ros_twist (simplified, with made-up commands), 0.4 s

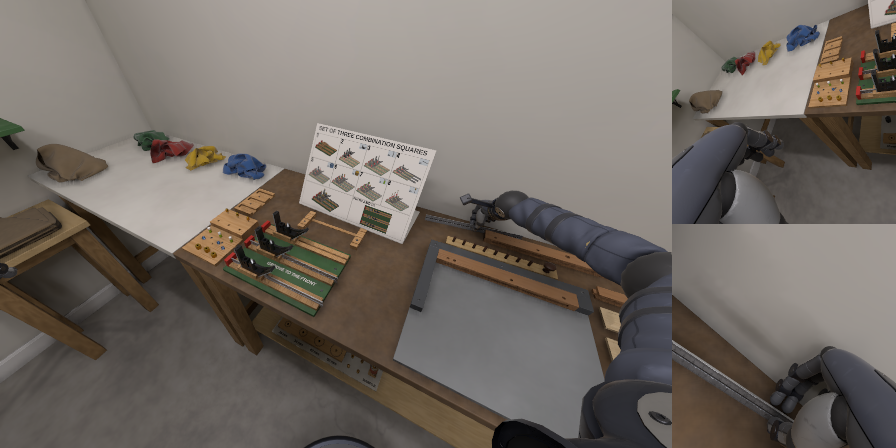R 608 -625 12, 9 -5 -99, 82 -56 10, 11, tips 15 34 124, 23 60 125, 6 60 125, -10 40 66, -21 39 59. L 371 371 309, 0 0 -100, -100 0 0, 96, tips 15 12 123, 21 -106 124, 4 -106 125, -13 -107 122, -28 -104 102. Base. Camera 130 -20 576, 72 -17 -68, -24 -97 0

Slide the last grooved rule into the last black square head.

right_twist: {linear: {x: 0.000, y: 0.000, z: 0.000}, angular: {x: 0.00, y: 0.00, z: 0.00}}
right_gripper: {position: 0.003}
right_thumb: {thumb_x: 0.000, thumb_y: 0.011, thumb_z: 0.000}
right_index: {index_x: 0.000, index_y: -0.010, index_z: 0.000}
right_middle: {middle_x: 0.000, middle_y: -0.010, middle_z: 0.000}
right_ring: {ring_x: 0.000, ring_y: 0.000, ring_z: 0.000}
right_little: {little_x: 0.000, little_y: 0.000, little_z: 0.000}
left_twist: {linear: {x: 0.000, y: 0.000, z: 0.000}, angular: {x: 0.00, y: 0.00, z: 0.00}}
left_gripper: {position: 0.096}
left_thumb: {thumb_x: 0.000, thumb_y: 0.000, thumb_z: 0.000}
left_index: {index_x: 0.000, index_y: 0.000, index_z: 0.000}
left_middle: {middle_x: 0.000, middle_y: 0.000, middle_z: 0.000}
left_ring: {ring_x: 0.000, ring_y: 0.000, ring_z: 0.000}
left_little: {little_x: 0.000, little_y: 0.000, little_z: 0.000}
cmd_vel: {linear: {x: 0.000, y: 0.000}, angular: {z: 0.000}}
